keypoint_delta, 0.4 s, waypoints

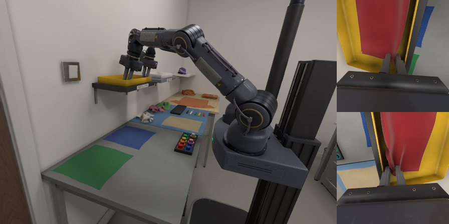R -146 112 1054, -18 98 6, -93 -19 30, 13. L -217 114 855, -28 96 9, 91 29 -30, 13. Base. Camera 480, 3 31 95, 100 -8 0

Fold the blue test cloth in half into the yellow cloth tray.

R504486499494500502494498502 L504486500496499501497498501 B500500500
